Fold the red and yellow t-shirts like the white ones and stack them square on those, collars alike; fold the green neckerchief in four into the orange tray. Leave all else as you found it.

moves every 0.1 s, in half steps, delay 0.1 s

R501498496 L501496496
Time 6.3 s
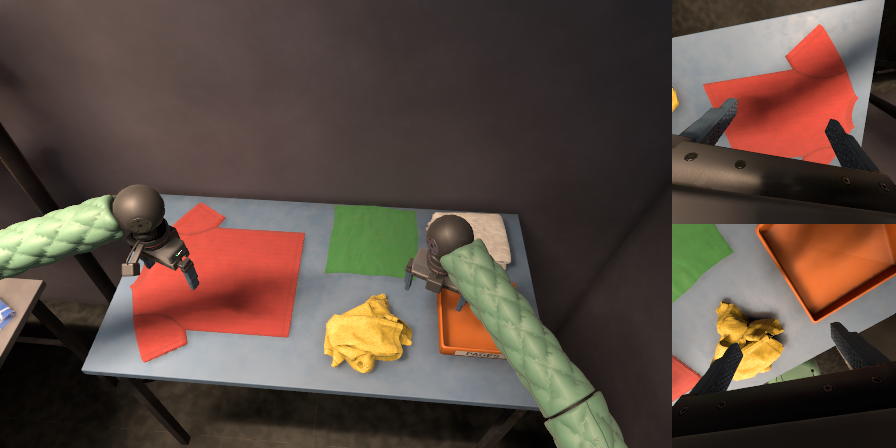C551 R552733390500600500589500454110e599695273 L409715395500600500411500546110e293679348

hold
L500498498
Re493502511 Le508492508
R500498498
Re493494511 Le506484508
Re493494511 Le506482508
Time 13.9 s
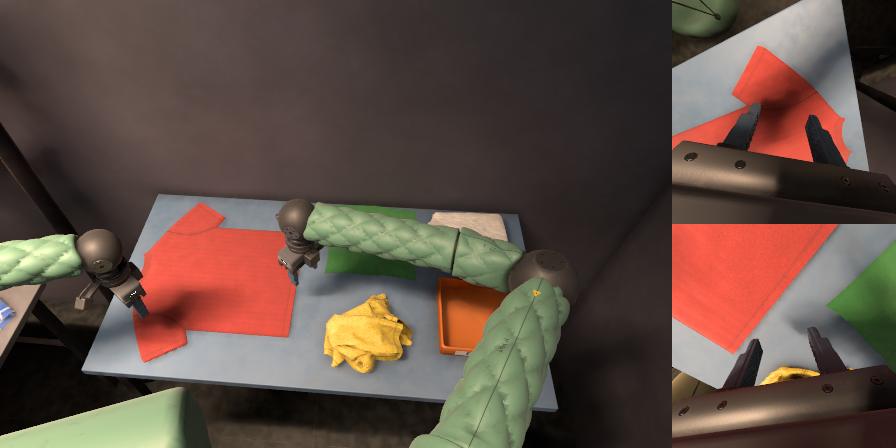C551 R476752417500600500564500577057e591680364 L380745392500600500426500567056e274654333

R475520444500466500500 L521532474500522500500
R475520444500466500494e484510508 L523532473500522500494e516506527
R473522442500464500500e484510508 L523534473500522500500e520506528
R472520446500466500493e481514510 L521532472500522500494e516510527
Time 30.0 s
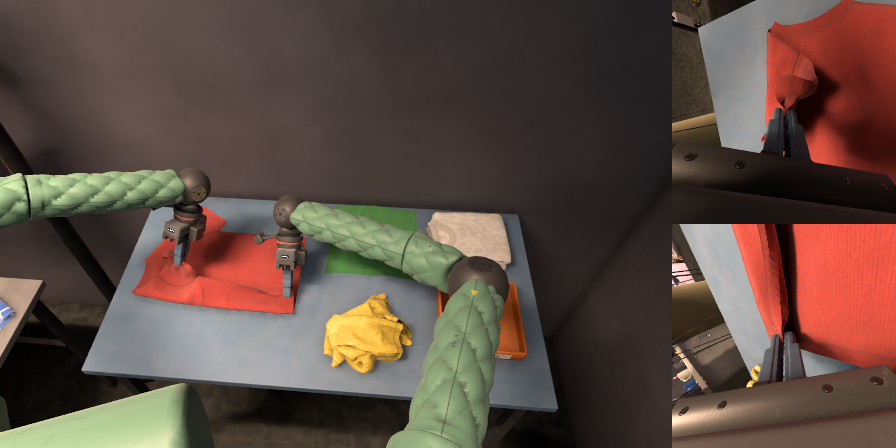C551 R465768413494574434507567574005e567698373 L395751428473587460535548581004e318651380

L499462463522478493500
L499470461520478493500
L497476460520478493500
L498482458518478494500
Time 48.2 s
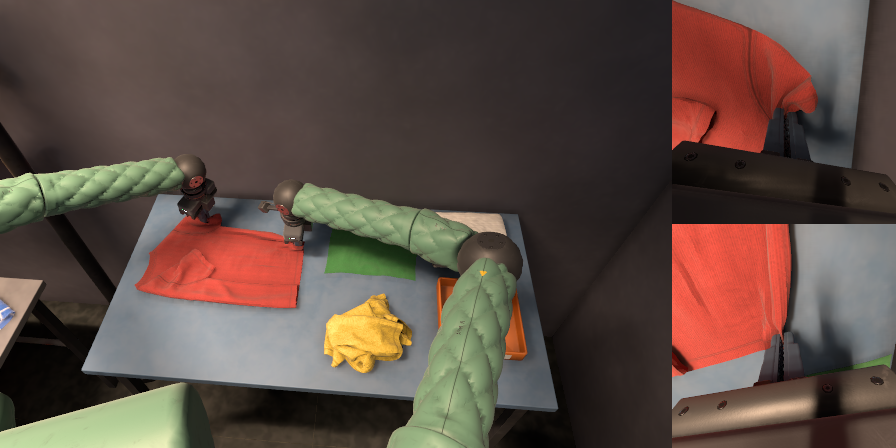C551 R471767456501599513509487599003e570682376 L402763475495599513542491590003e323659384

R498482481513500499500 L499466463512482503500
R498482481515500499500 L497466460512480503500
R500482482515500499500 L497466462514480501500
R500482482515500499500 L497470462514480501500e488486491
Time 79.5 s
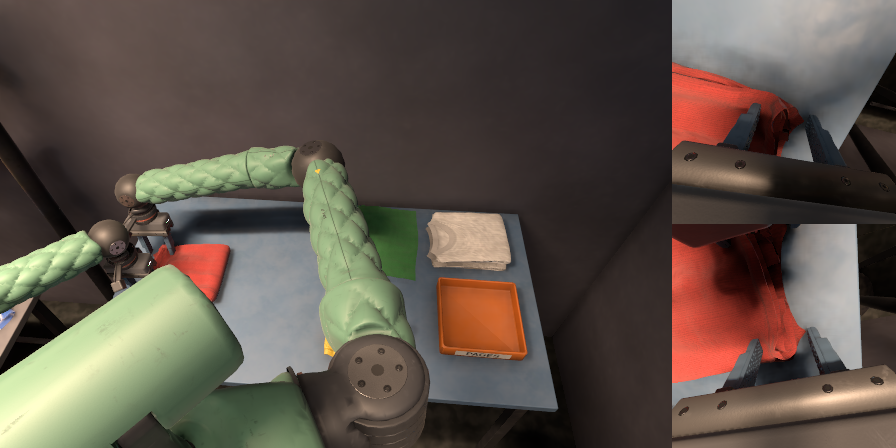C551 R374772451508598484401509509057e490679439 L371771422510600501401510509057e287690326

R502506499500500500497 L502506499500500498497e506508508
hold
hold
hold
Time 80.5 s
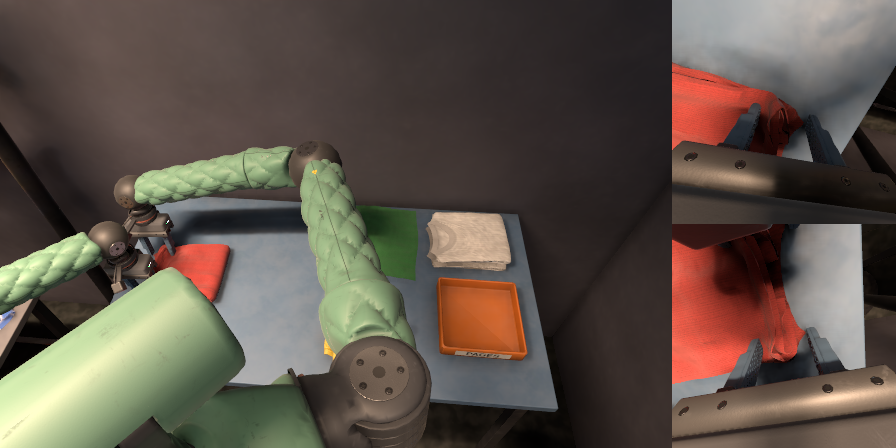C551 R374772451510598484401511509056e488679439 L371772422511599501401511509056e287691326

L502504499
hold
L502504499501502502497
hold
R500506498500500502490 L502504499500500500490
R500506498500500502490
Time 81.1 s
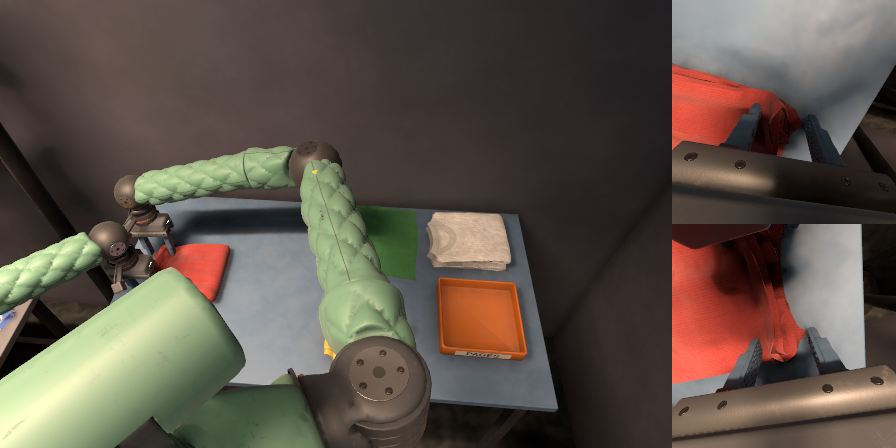C551 R374772451509598484401511509056e488679439 L371772422511599501401511510047e287691326

L499504498500500502503
R501506496500500502503
R500506498500500502495 L500504498501500502492
L502504499501500502490
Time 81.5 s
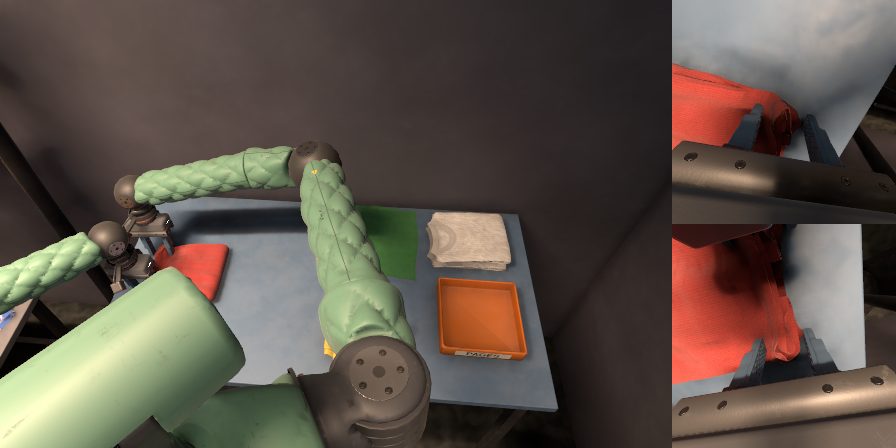C551 R374772451510598483401511509047e488679439 L371772422512599501401512510050e287691325

L500504498500500502490
L500504498500500502490
hold
hold
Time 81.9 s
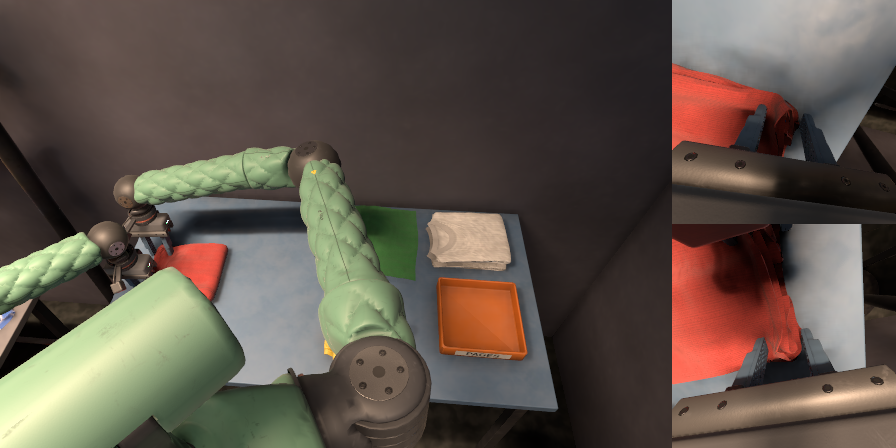C551 R374772451510598483401512509042e488679439 L371772422512599501401512510040e287691325

R501506496500500502492 L500504498499500504495
hold
hold
hold
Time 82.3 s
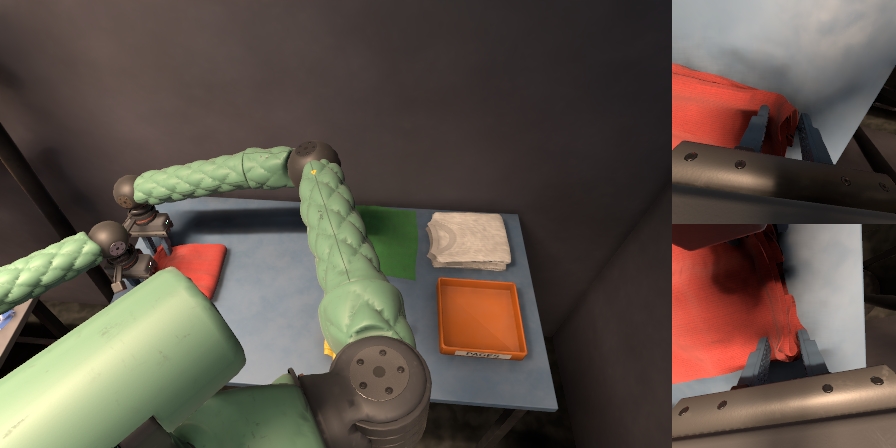C551 R374772451511598483401512509035e487679439 L371772422511599501401511510036e287691326

R500506498501500504494 L500506498501500502492
hold
hold
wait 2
R502498499500500500500 L502498499500500500500
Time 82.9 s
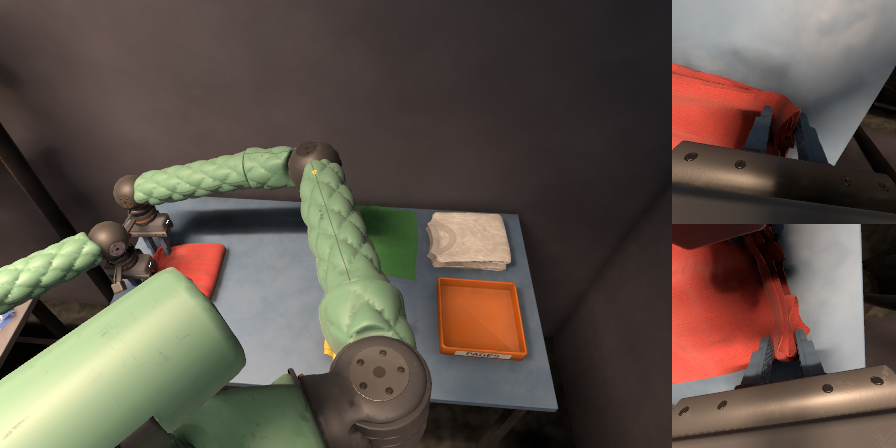C551 R374772451510598484401511509029e488679439 L371772422511599501401511510029e287691325

L502498499500500500503
R500500498500500502503
hold
hold
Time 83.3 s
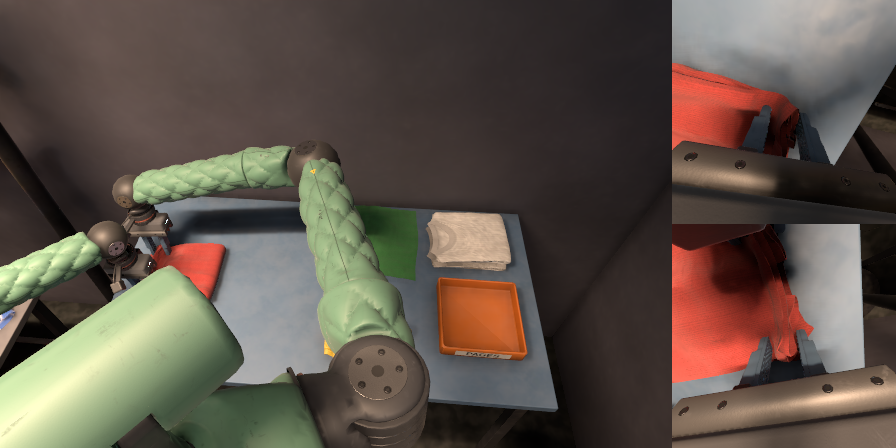C551 R374771451511598484401512509032e488678439 L371772422512599501401512510032e287691325

R504500499500500502497 L502500499500500502497
R504500499500500502490 L502500499500500502490
R507490498501500502490 L507490498501500502490
R509478496501500504490 L511478497501500504490
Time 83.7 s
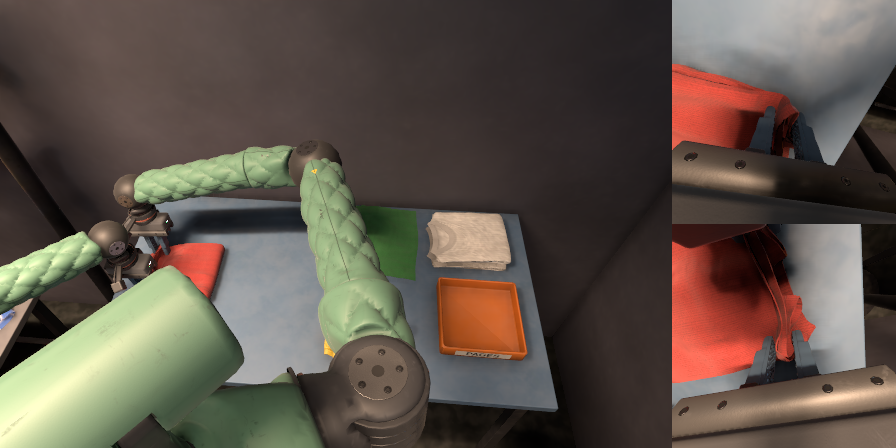C551 R374771451510598484401512509022e488679439 L372771422512599501401511510022e287691325

R516464496501500506490 L515464498501500506490
R521450497501500506494 L521452497501500506494
R523444497501500506494e530480505 L524444496501500506494
R524444496500500508500e525478506 L524446496501500506500
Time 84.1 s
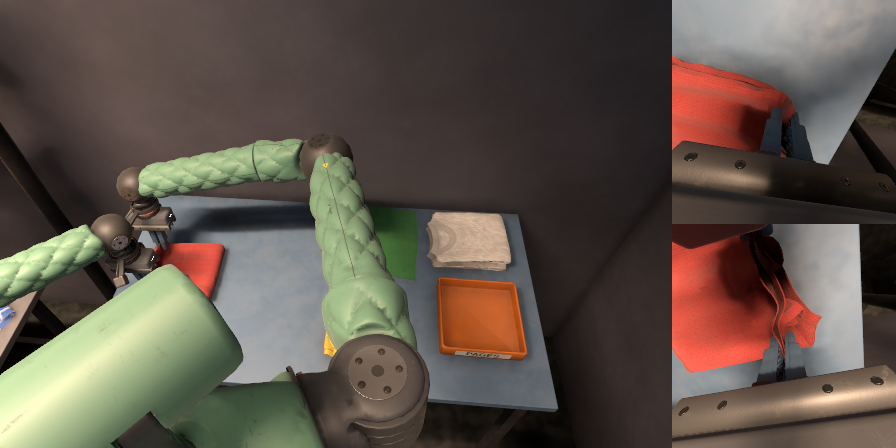C551 R377763451506599485401508509005e495675441 L375764422508600502401507510007e288688327

R524446496500502508500 L524444496500500508500
R521446497501502506500 L523446497500500508500e512474528
R517456498501500504490 L519454498501500506500
R513468497501500504500 L513468497
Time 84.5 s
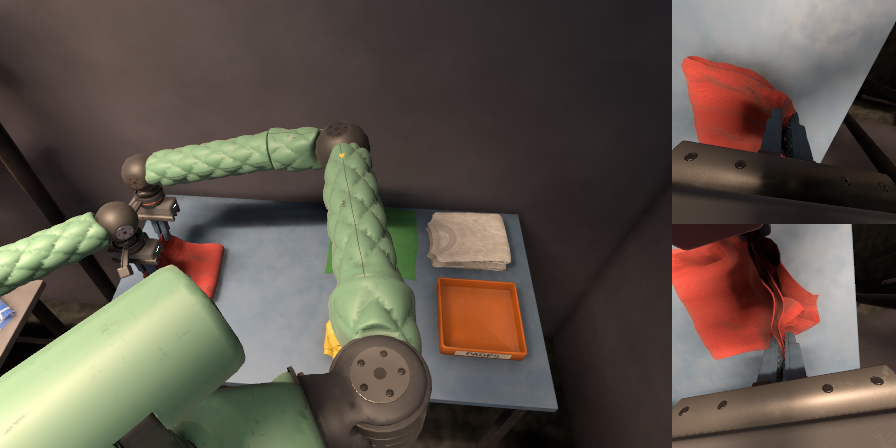C551 R382752450501599485401502510004e503669442 L379752421502600502400502510007e289682331

R509484498 L507484498500500502500
hold
hold
L502498499
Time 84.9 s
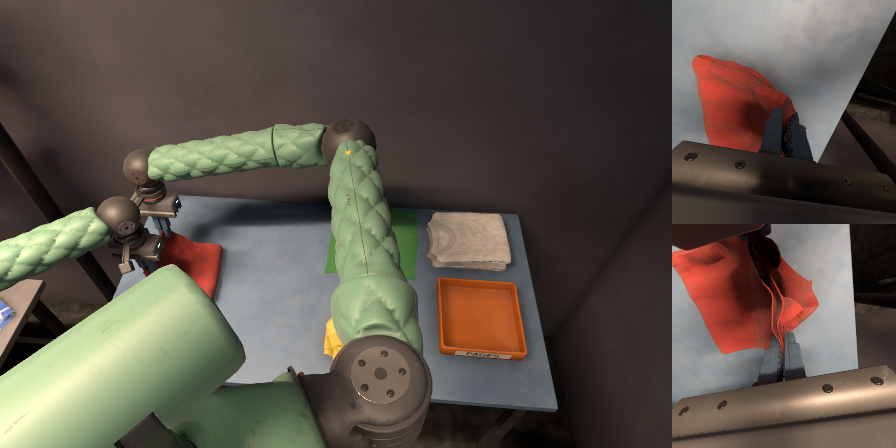C551 R383750450500599485400501510004e506667443 L380750421501600502400501510007e289679333

hold
hold
R502496499
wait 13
R498508500499500498500 L496510499
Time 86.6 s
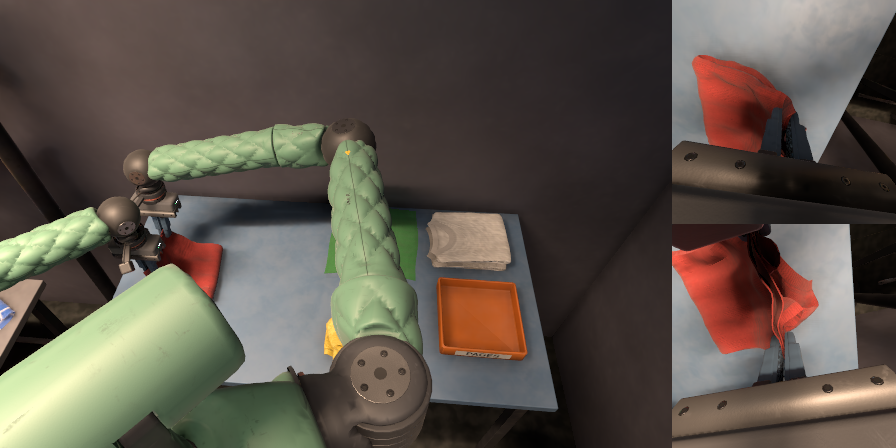C551 R383750450500599485400501510004e506667443 L380750421501600502400501510007e290679333

R492520500498498491500 L490522500500500498500
R486532499499498487500 L484536500499500494500
R482536500499498485500 L479542501499500494500
R482540500498498483500 L477546501499500494500
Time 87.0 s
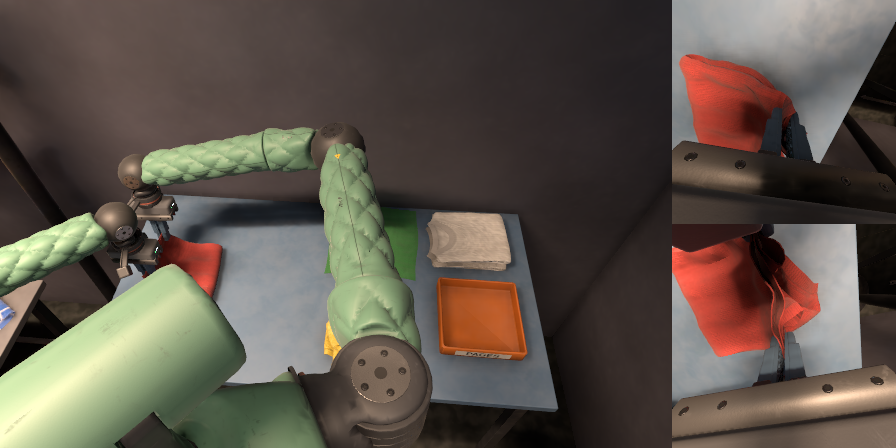C551 R381755450506598484401508509004e501669442 L378756421504600502401504509007e289682331

R482540500498500483500 L477546501499500494500e499524489
R484540500500500484500e426526484 L478546499499500494500
R485536501499498485500e430524483 L482540500499502496500
R488526499499498489500e436526484 L487532501499500496500
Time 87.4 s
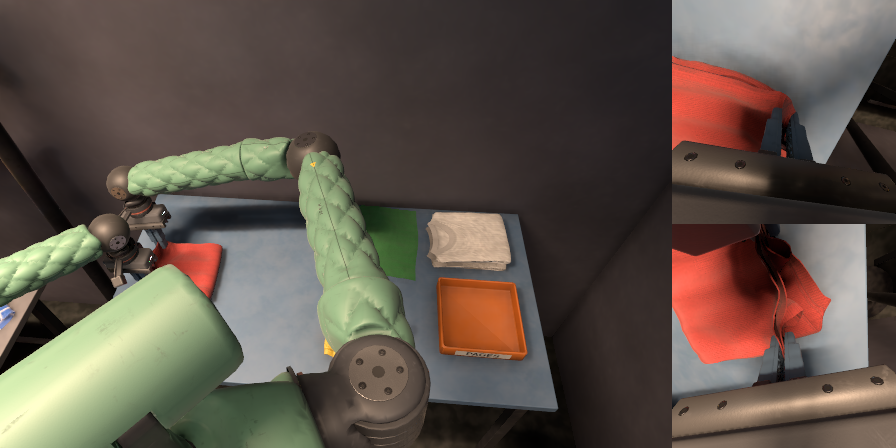C551 R376764451519597483402521508004e488673440 L372766422509600501401508510007e287687327

R494518501500500492500 L492520500
L498508500
R502500499
hold
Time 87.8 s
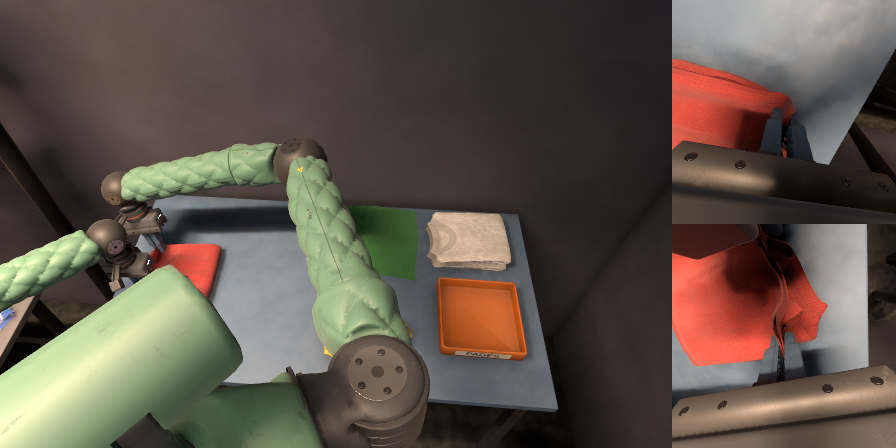C551 R375768451524595482404525508004e481675438 L371770422510599501401510510007e287689325

hold
hold
R502496499498498485500
R504494499497496472510
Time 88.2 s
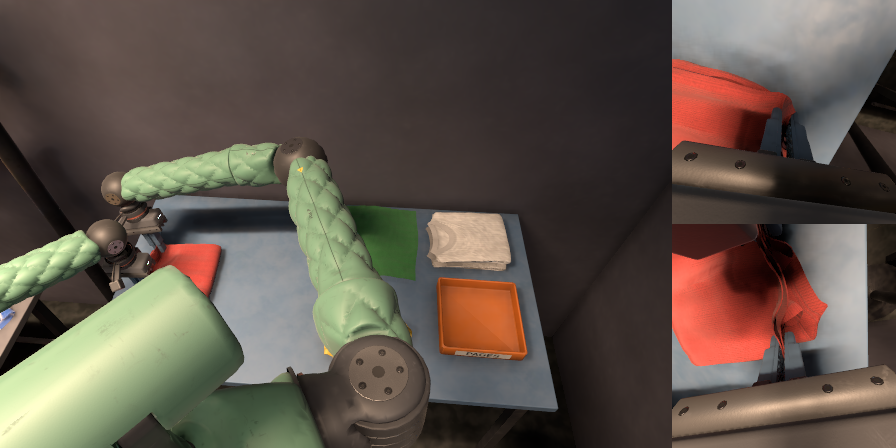C551 R375768451525595482404526507004e481675438 L370770422510599501401510509007e287690325

R500492498497496470500
R502490499497498472520
R502488499499500479500
R502490499499500487504 L502498499
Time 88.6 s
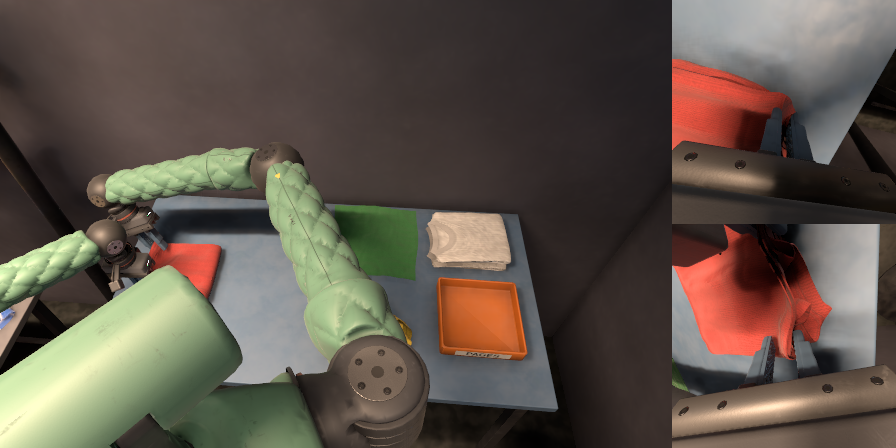C551 R375767451544587480411546504024e469676434 L370770422511599501401510509008e287690325

R500492498499498494500
R496494499
R485494501501500502500
R477494501501500504506e465512483
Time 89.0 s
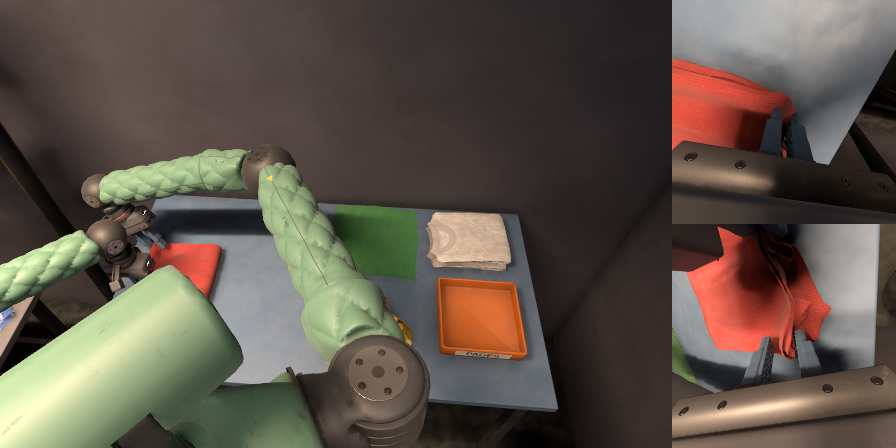C551 R373766451548585480413550504028e464676433 L371770422510599501401510510007e287689325

R471492499501502511500e470506487
R469490499502502517507
R482490498503502521500
R497490495504502524507
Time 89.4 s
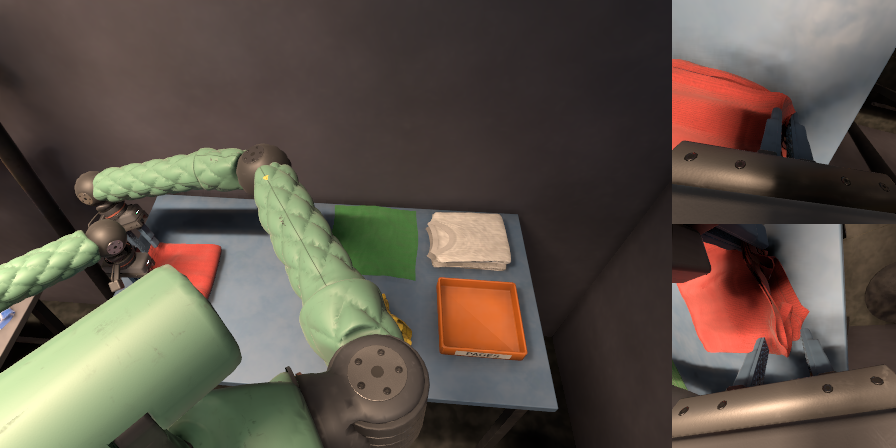C551 R367765451540590481409542505041e462675432 L370770422511599501401510509007e287689325

R505488495504502526500
R505490495504500526507
R506492493506502524500
R508492494507502522503
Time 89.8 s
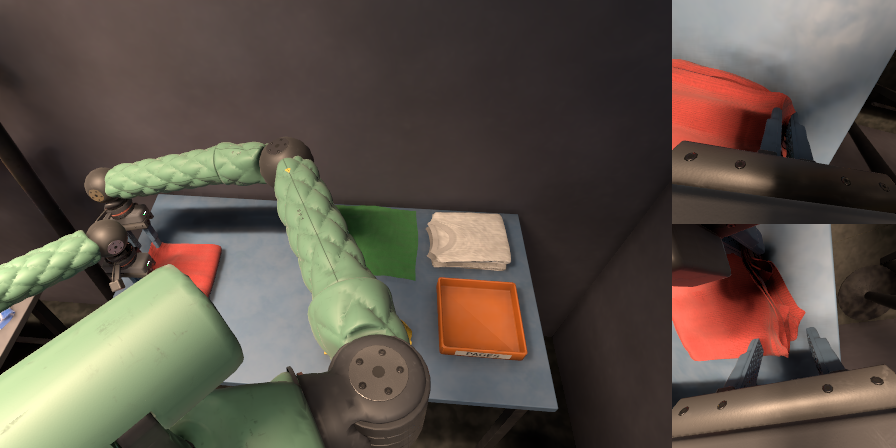C551 R367763450523596484403524507055e473674436 L371770422510599501401510509007e287689325

R509492496503502519500
R507494496501500513500e516506504
R505498497501500506500
R502496499
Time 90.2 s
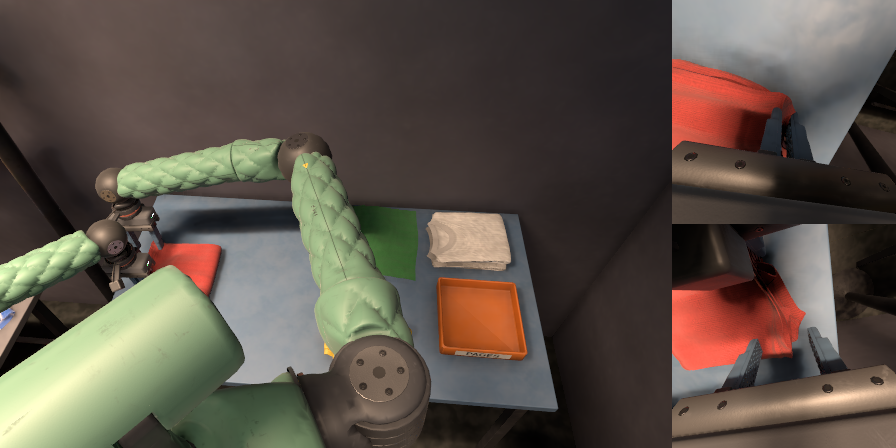C551 R368763449512598486401513508058e483673439 L370770422510599501401510509007e287690325

hold
hold
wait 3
R502506499
R504514499
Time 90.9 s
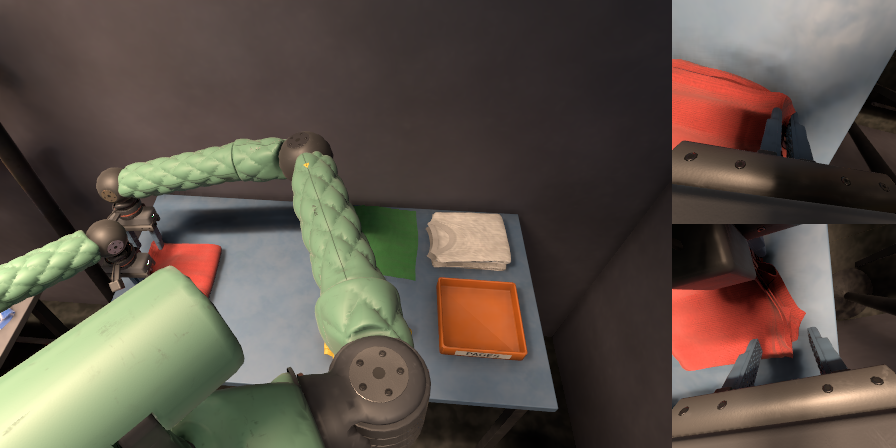C551 R368763449511598486401512509058e484673439 L370770422510599501401510509007e287690325

R504522499
R504526499501500502500
R505530497
R507526498500500502500
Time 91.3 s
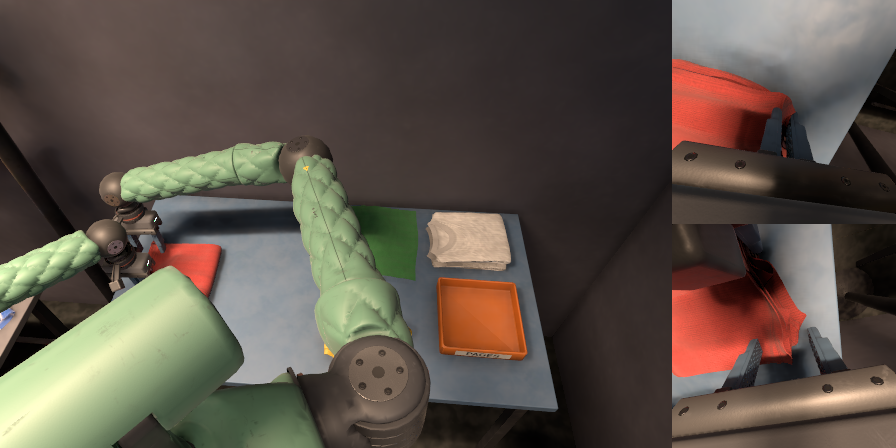C551 R369767449510599487401511509058e484676439 L370770422510599501401510509007e287690325

R505520497
R504512499
hold
hold
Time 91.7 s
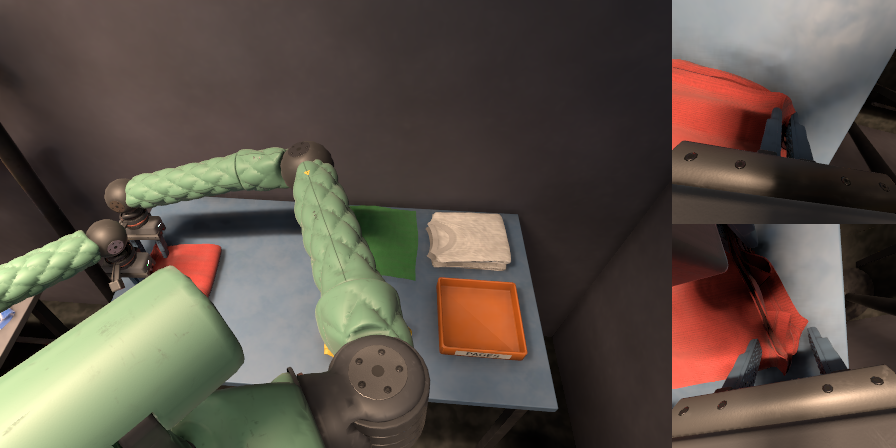C551 R369772449509599486401511509058e484679438 L370770422510599501401510509007e287690325

hold
R505504497500500502494
R507504498500500502489
R509504498500500500500
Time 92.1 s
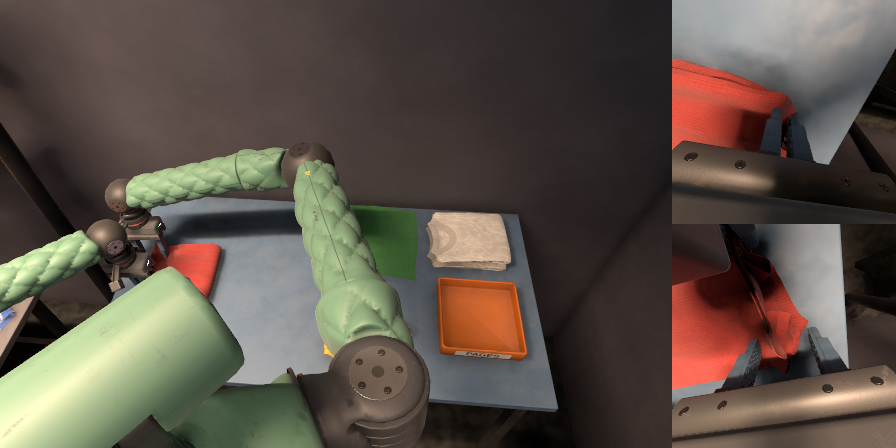C551 R369772449509599486401510508056e484679438 L370770422510599501401510509007e287690325

R509504496500500500490
R507504496500500500490
R507504498500500502495
R507504498
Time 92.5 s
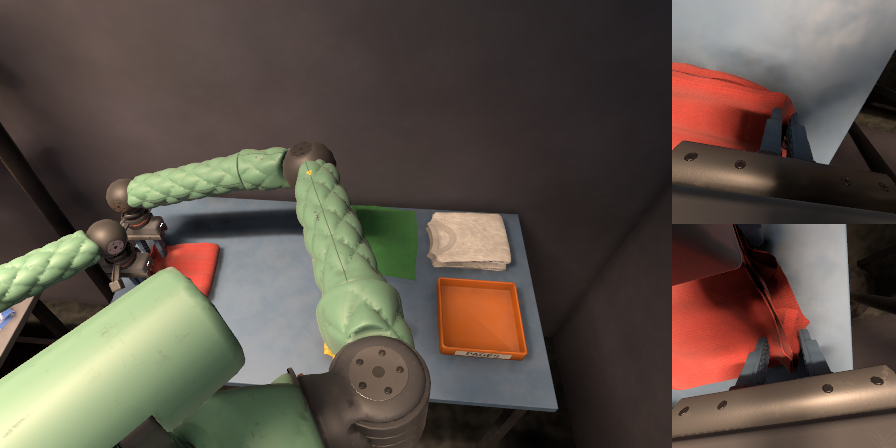C551 R371772449510599487401511509034e485679439 L370770422510599501401510509007e287690325

R509504496500500502493
Re495508497
R509506498500500500495
R509506498
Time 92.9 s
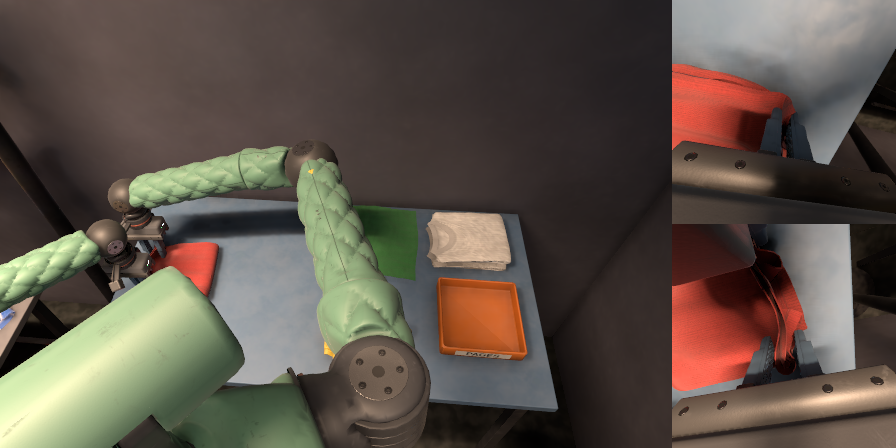C551 R371772449509599487401510508023e486678439 L370770422510599501401510509007e287690325

R509506496500500500492
R511506497
R509506498500500502494
R511506499
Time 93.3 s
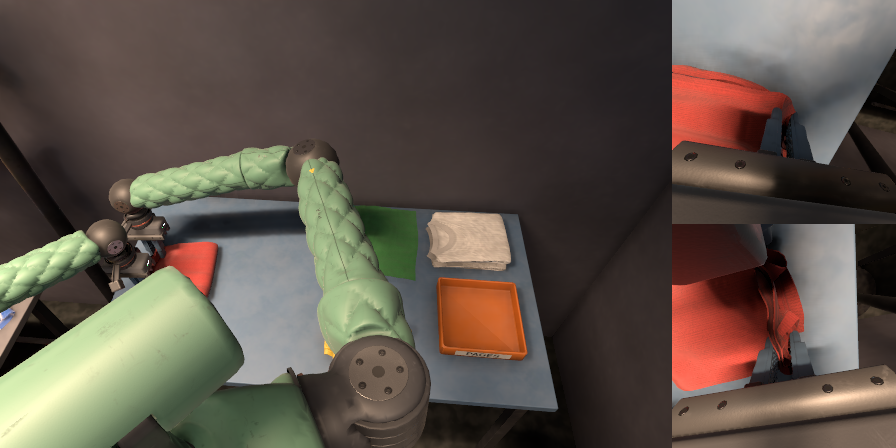C551 R372772449509599487401511508012e487678439 L370770422510599501401510509007e287690325

R511508499500500500494
R511508499500500500494
R511508497
hold
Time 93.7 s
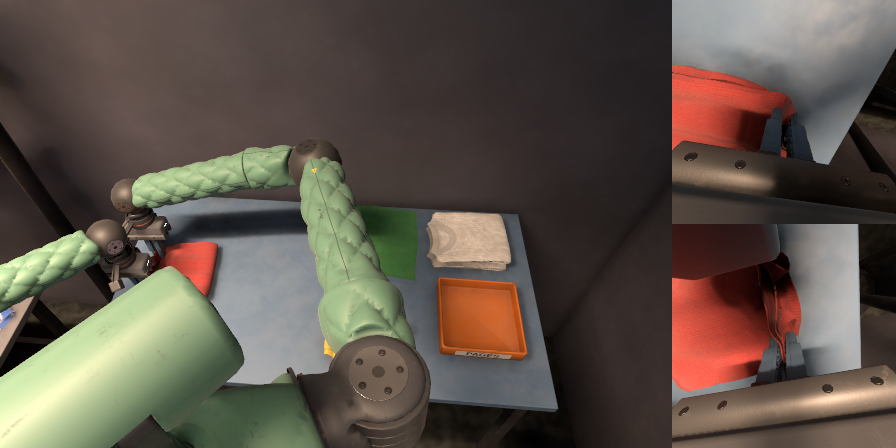C551 R373771449509599487401510508007e488678439 L370770422510599501401510509007e287690325

hold
hold
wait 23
R511488499500500502500 L511490499501500502500
R515470498 L519480497501500504500
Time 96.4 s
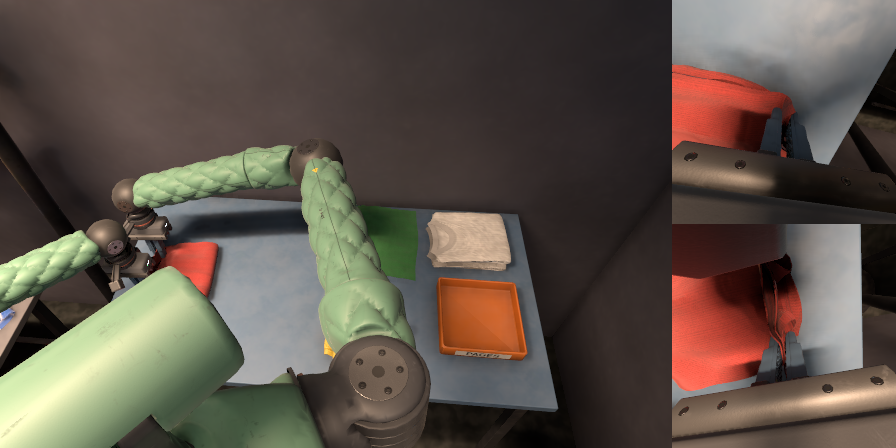C551 R374771449509599487401510508007e489678439 L370770422510599501401510509007e287690325

R519462497501502504500 L526470496501500506500
R521462497501502506500e519490505 L524466496501500506500
R523462497499500506500e524490504 L522464495501500506500
R523462497499500506500e524490504 L522464495501500506500
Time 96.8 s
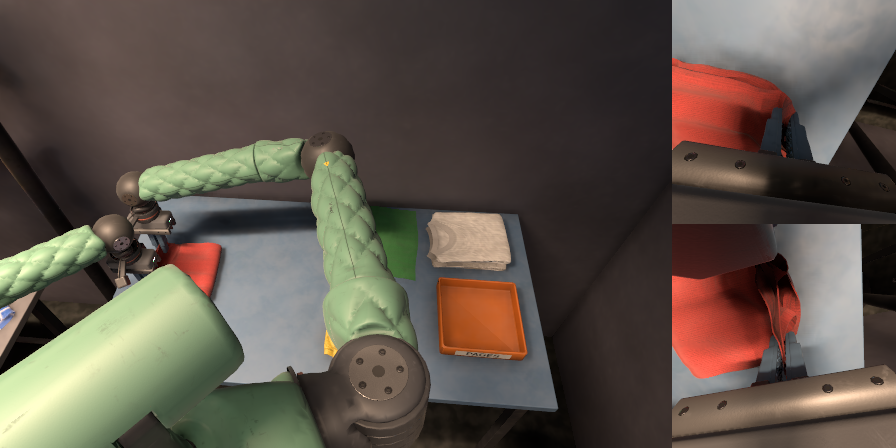C551 R378764448505599487401506509007e495674441 L375764421506600502401506509007e288687328

R523460497499500506500 L524460496
R523460497499500506500 L524460496501500504500
R525458498 L526458496501500504500
R528456497501500504500 L528456495501502504500
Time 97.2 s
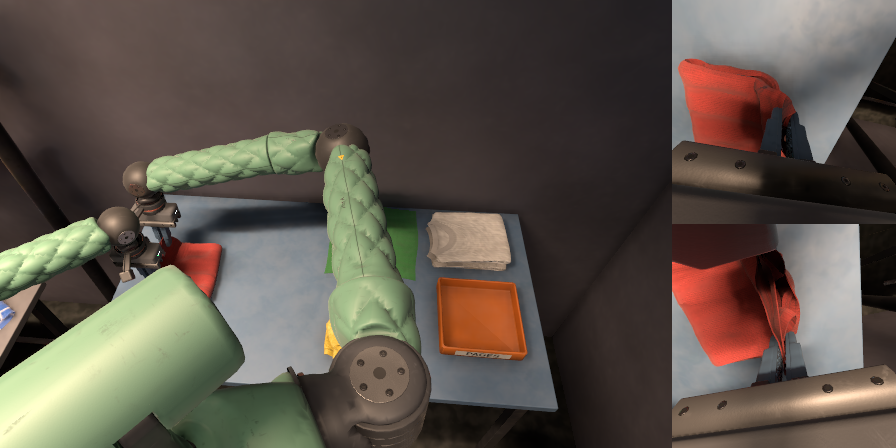C551 R382756448501599486400502509007e503670442 L379756421503600502400502509007e289684331

R526454496 L528454497501500504500
R528452497500500502500e522484501 L528452495501500502500e513480524
R530450497500502502500e522480501 L528450495e511478521
R532446496e527480500 L530446495502502500500e508490516
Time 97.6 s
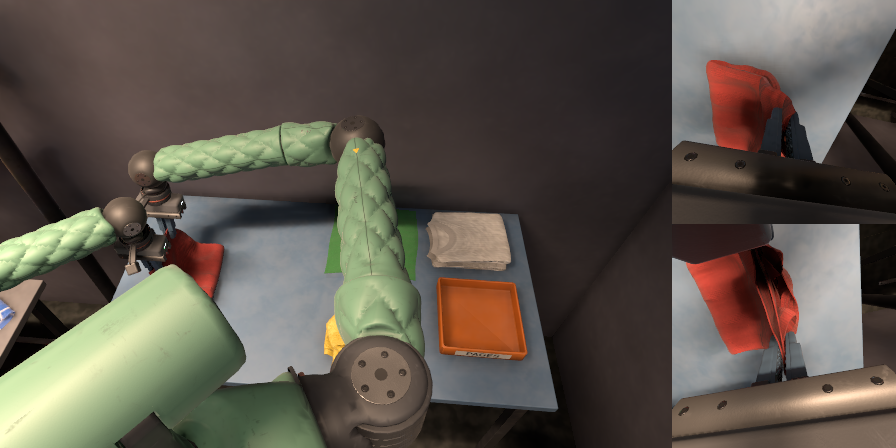C551 R388746448499599486400500509007e511666443 L385747420501600503400500510007e291679335

R536444496500504500500e527482500 L532444494502506500500e513484522
R538440495498508500500e531480499 L532440494502508500500e515476524
R541436494498510500500e535478498 L531436493502510500500e513474522
R541438492500512500500e538480497 L529440491500512500500e508476516
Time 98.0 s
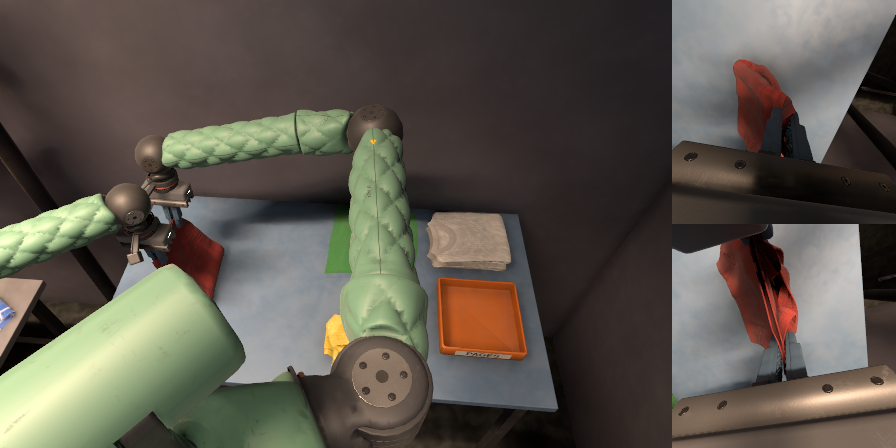C551 R396734447498599486401500514007e520659443 L392735419500600505401500514007e292673338

R540440489500514500500e536482496 L527440492502514500500
R537444491500516500500e532478496 L522444493502516500500
R531450489500516500500 L516450492502516499500
R527454490500516500500 L512454493502516499500
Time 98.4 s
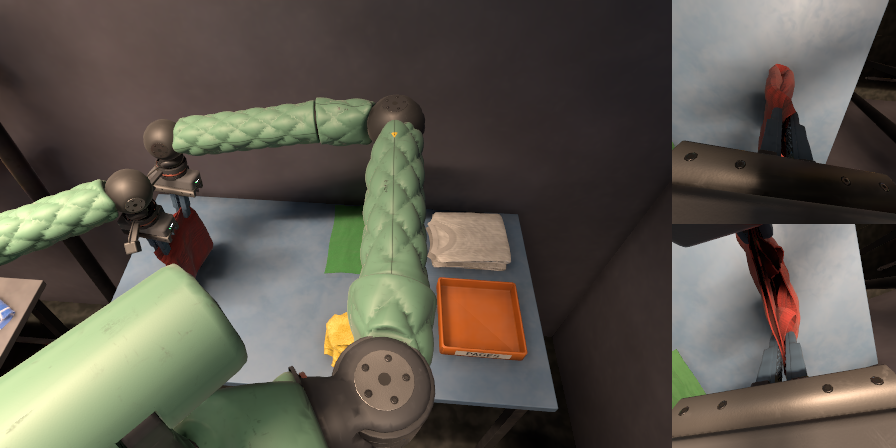C551 R404722445496599486403500524007e530652442 L397722418501600506403499525007e294667341

R521460489500516500500 L506460493500516500500
R519464490498518500500 L503464495500518500500
R517466490498518500500 L499468496502518499500
R515468489500518500500 L499470496502518499500
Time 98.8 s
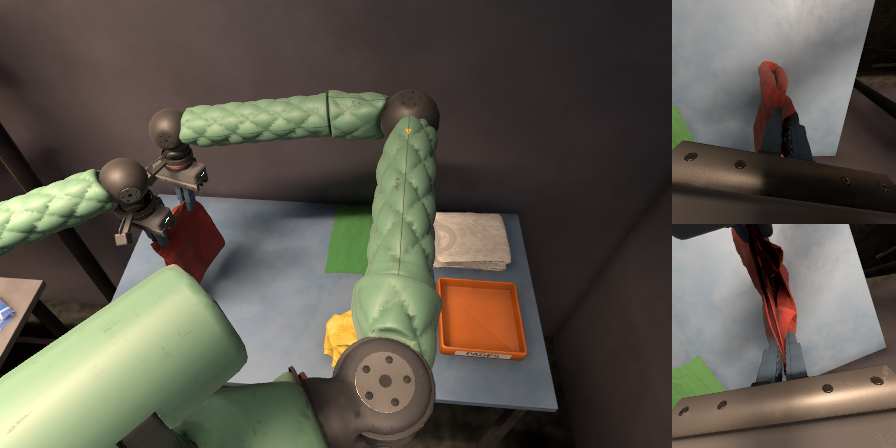C551 R408715444495599487406500535007e537649440 L398715417502600507406500535007e294663341

R515468487500520498500 L499468496502520500500
R515470487500520498500 L499470498502522500500
R515472487500522500500e511488497 L497472497500522498500
R515472487500522500500e509486496 L495472497500522498500
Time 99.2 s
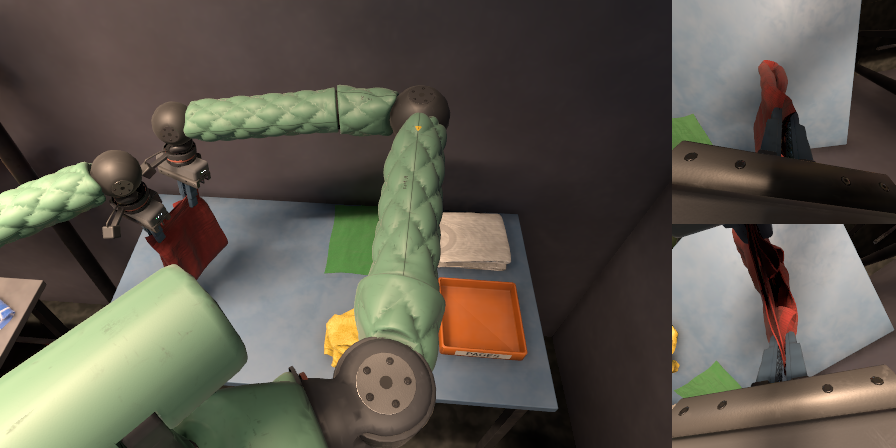C551 R412709441493599488413500549006e541646439 L398709417504600508414499550007e293661340

R514474485500522500500 L495474497502522500500
R514476483500522500500 L496476499502522500500
R514476485500524500500 L496478499500524498500
R512480484500524500500 L494480499500524498500
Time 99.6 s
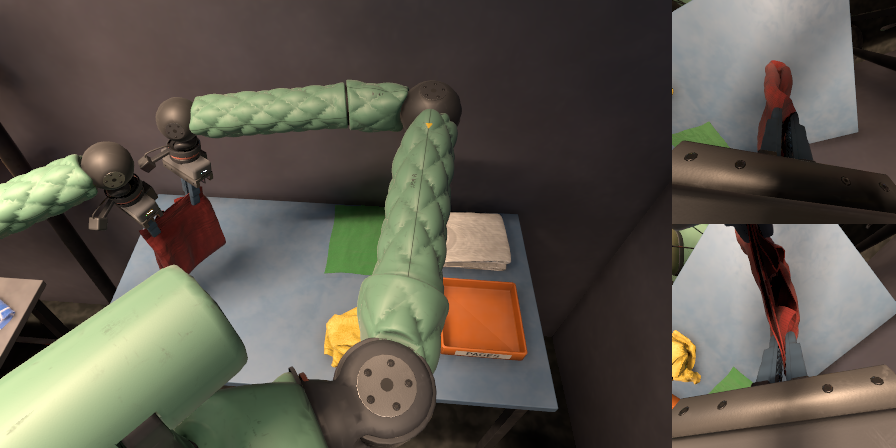C551 R415703439491599489423500563006e546642438 L397704417506600508423500564007e292659339

R510482484500524500500 L494482499500524500500e497496497
R511482482500524500500 L494482501502524500500
R511486482500522500500 L496486501502522499500
R508488483500522500500 L496488501500522498500
